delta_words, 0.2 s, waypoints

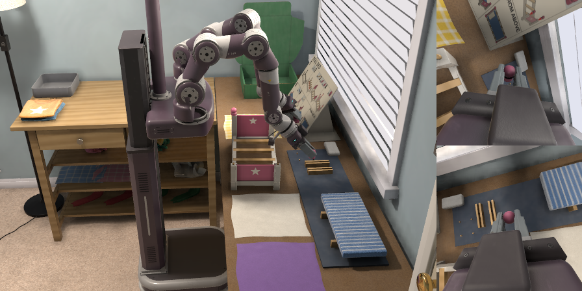R 335 963 1597, 68 73 -1, -2 0 -100, 24. L 311 949 1864, 60 73 32, 77 -43 -46, 24. Base. Camera 1876, -1 50 86, 100 2 0

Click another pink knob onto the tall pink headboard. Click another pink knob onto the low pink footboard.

R left 7 up 2 near 1 tipaway 0 close 10 L left 4 up 3 away 3 tipaway 2 tipright 1 close 10
